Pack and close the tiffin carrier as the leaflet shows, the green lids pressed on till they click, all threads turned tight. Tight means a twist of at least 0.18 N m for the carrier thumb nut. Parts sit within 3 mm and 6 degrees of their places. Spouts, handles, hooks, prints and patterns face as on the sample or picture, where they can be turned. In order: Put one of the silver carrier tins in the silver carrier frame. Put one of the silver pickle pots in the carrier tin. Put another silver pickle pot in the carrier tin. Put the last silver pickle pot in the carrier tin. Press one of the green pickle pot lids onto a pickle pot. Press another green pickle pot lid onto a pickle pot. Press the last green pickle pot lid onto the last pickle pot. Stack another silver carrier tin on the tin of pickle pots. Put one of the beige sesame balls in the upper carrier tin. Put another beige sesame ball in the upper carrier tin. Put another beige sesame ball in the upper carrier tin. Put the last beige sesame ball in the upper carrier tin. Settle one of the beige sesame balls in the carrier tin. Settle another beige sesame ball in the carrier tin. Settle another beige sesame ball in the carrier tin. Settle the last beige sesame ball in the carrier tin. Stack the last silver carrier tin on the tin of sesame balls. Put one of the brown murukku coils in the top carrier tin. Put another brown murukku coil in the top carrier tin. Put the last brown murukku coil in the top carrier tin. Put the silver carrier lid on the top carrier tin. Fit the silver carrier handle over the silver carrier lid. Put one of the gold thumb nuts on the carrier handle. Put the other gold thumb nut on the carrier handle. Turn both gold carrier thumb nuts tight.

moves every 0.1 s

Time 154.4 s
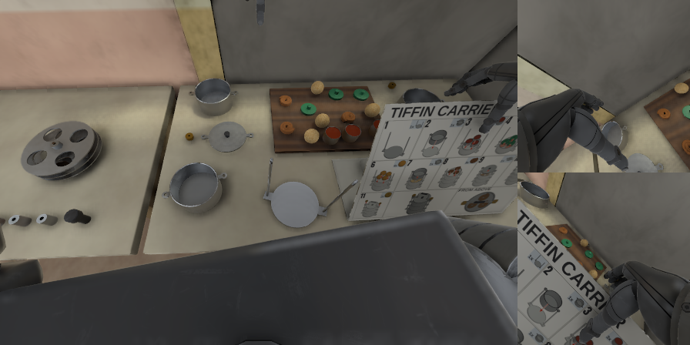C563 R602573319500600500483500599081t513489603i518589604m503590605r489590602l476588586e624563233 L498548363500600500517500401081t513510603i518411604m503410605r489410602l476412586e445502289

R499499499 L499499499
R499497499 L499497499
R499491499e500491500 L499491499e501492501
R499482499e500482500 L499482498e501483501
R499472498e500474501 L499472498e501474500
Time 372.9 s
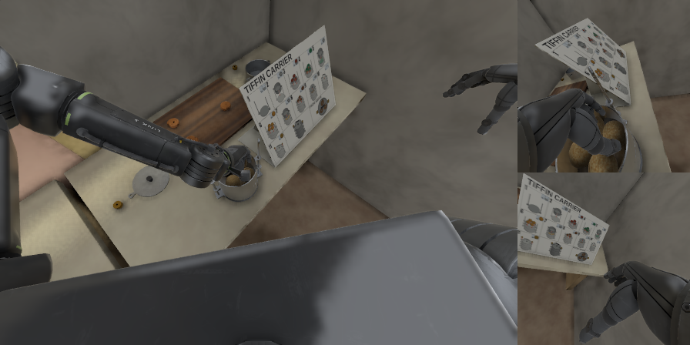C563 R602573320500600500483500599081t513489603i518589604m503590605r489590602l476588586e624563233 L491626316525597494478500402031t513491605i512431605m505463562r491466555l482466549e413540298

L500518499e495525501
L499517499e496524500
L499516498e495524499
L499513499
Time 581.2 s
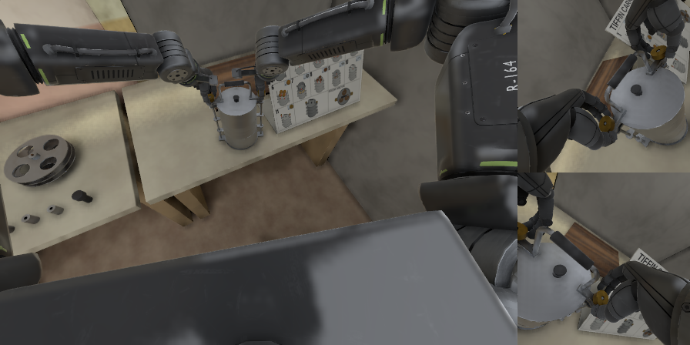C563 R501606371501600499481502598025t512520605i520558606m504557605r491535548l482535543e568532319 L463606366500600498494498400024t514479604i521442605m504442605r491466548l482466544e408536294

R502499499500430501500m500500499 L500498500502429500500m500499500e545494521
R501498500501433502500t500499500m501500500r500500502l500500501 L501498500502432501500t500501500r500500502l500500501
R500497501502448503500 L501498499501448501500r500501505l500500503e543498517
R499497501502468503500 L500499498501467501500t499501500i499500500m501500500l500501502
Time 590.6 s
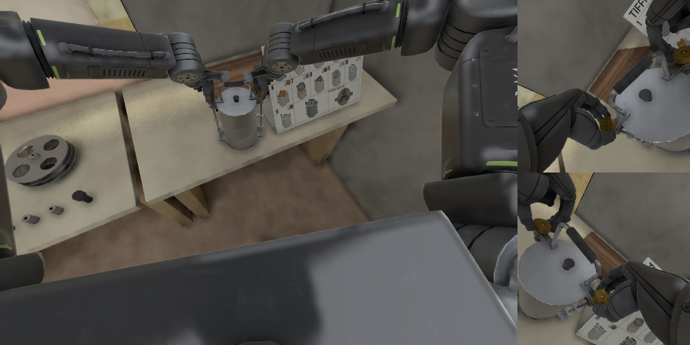C563 R502607371500600498476502597017t511525604i520554605m505555605r492534552l483534547e573535318 L463607366499600498499498400018t513476604i520445605m505445604r492466552l483467547e412534296

R500498500503570500500r500500498l500500498e449496510 L499499498501569499500t502481493i499511496m500507497r500500498l500500498
R500498499503563499500m500490496r500500498l500500498e448493507 L500498499502562498500i499513496m500509497r500500498l500500498
R500498498502544499500 L500498500503544498500r500500498
R500498498501526499500t504519493i499492497m500492497r500500498l500500498 Li498513496r500500498l500500498
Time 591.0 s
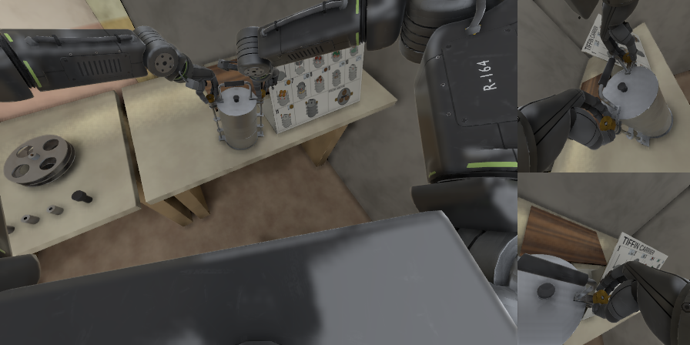C563 R502606371500600500536500593017t511524604i519553605m505555604r492534550l482534545e559533320 L463606366500600499442499419017t513475604i521445605m506445605r492467550l482467545e405539292

hold
R501498498 Lt501488496i498509497m499505498r500499498l500499498
Rt503518494i499491497m500490496r500501499l500501499
hold
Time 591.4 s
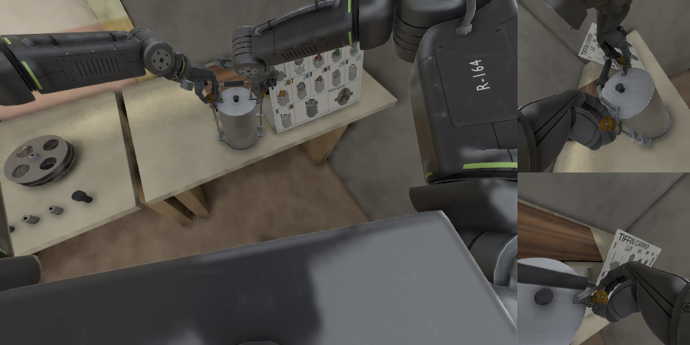C563 R502606371500600500542500591017t512524604i520554605m505555605r492534548l482535543e556533321 L462606366500600500437500422018t513476604i520445605m505446605r492466548l482466543e404541292

Li499508498m500504498r500499499l500499499
hold
Rr499501499
R500498499 L501498498
R501497499 L502498498r499499500
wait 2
R501497499500499500500m500491496r500501500 L501498498500499500500
R501497499500492500500t501509498i499496499m500496499 L501498498500493500500t500494499i499504499m500502500
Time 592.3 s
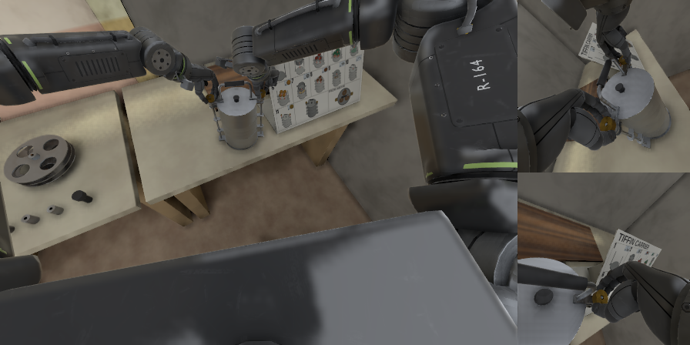C563 R502606371500600500542500591017t512524604i520553605m505555605r491535547l482535543e557533320 L463606366500600500438500422018t513476604i520445605m505446604r491464547l482465542e404541292

R500498499500483500500t500499500i500501500m500501500r500499500e511497498 L501498498500483500500t500501500i500499500m500499500
R500498499500467501500r500499500 L501499497499468501500e509486503
R501498499500454501500t500499500i500502500m500502500 L501499498500453501500t501501500i500498500m500498500
R502500498500441500500t500499500i500502500m500502500e542501492 L501499498500441500500t501501500i500498500
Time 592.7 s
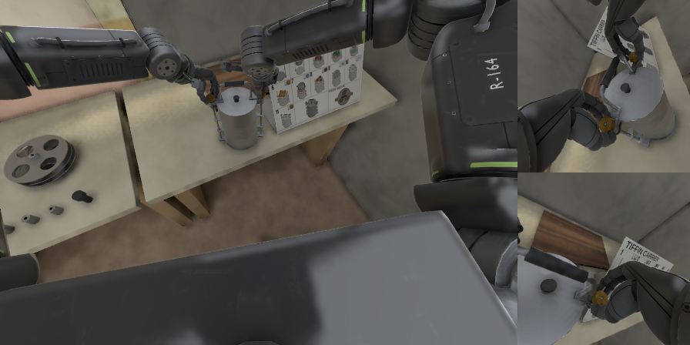C563 R501606372500600499516501599022t513521604i520555605m505556605r491535547l482535543e562532320 L463606366500600499460499409022t513478604i520443605m505443605r491464547l482465542e406537292

R502500498500432500500i500502500 L501499500501431500500
R501500498500429500500t499500499 L501498501502429500500m500501499
R501499499500431501500 L500498500502430500500m500502499e547495521
R500498500502438502500i500501500r500500502l500500501 L500498499502437501500
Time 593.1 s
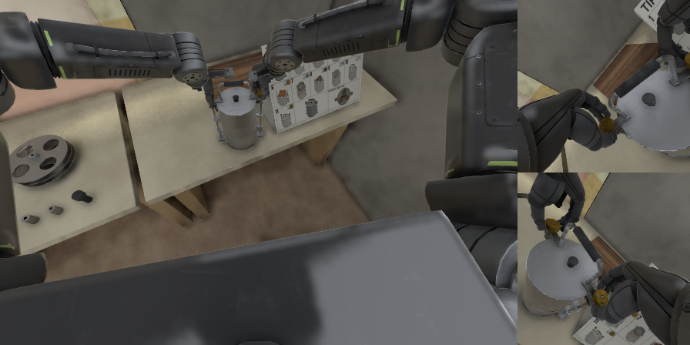C563 R501606371502600498448503586024t512521604i520557605m505558605r491535547l482535543e574533317 L463606366501600499529499404024t513479604i520442605m505443605r491464547l482465542e415535297

R500497501502456503500 L500498498502455501500
Rt500500501 L500498498501474501500m500499500r500500503l500501501
R499499499501489502500r500500503l500500502 Ll500502504
R499499498t500500501i500501500m500501500r500500503l501498504
